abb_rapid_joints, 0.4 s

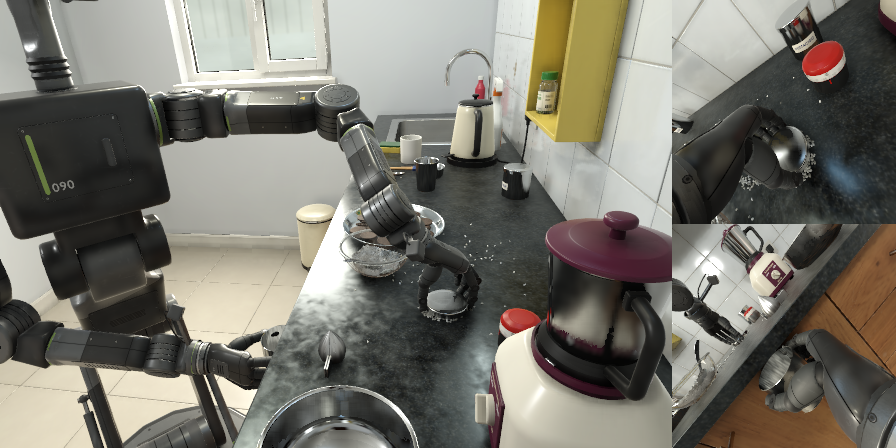R joints 11 1 -57 75 -137 -8 -126, 364 220 854, 3 100 -9, 100 -3 0, 68, tips 15 6 124, 21 88 126, 4 89 125, -12 89 121, -28 89 109. L joints 88 57 -112 80 -128 69 -79, 534 487 924, 1 2 -100, -47 -88 -2, 72, tips 14 -2 124, 21 -89 125, 4 -89 125, -13 -82 121, -28 -84 109. Torso joints 369. Camera 980 -40 1410, -76 50 -42, 57 82 -6
T_ROB_R: MoveAbsJ [10.7,1.1,-57.3,74.8,-137.1,-7.6,-126.0], vmax, fine, tool0;
T_ROB_R: g_MoveTo 68.1;
T_ROB_R: Set_thumb [15.4,5.6,124.4];
T_ROB_R: Set_index [20.8,88.3,125.6];
T_ROB_R: Set_middle [4.1,89.2,125.1];
T_ROB_R: Set_ring [-12.0,89.4,121.4];
T_ROB_R: Set_little [-27.9,89.4,109.2];
T_ROB_L: MoveAbsJ [88.4,56.7,-111.9,80.1,-128.0,69.0,-79.0], vmax, fine, tool0;
T_ROB_L: g_MoveTo 71.6;
T_ROB_L: Set_thumb [14.2,-2.2,124.4];
T_ROB_L: Set_index [21.5,-88.6,125.3];
T_ROB_L: Set_middle [4.1,-89.0,125.4];
T_ROB_L: Set_ring [-12.8,-82.0,121.5];
T_ROB_L: Set_little [-27.9,-83.6,108.9];
Set_torso [369.1];

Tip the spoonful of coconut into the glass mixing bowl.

T_ROB_R: MoveAbsJ [10.7,1.1,-57.3,74.9,-137.1,-7.6,-126.0], vmax, fine, tool0;
T_ROB_R: g_MoveTo 53.6;
T_ROB_R: Set_thumb [15.5,27.5,122.5];
T_ROB_R: Set_index [20.7,76.7,125.6];
T_ROB_R: Set_middle [4.4,83.0,124.3];
T_ROB_R: Set_ring [-12.1,85.6,121.5];
T_ROB_R: Set_little [-27.9,89.6,109.5];
T_ROB_L: MoveAbsJ [88.4,58.3,-112.0,81.0,-129.2,57.9,-92.0], vmax, fine, tool0;
T_ROB_L: g_MoveTo 57.0;
T_ROB_L: Set_thumb [16.1,-33.5,122.2];
T_ROB_L: Set_index [20.7,-70.7,124.3];
T_ROB_L: Set_middle [3.8,-80.3,124.7];
T_ROB_L: Set_ring [-12.6,-78.5,120.8];
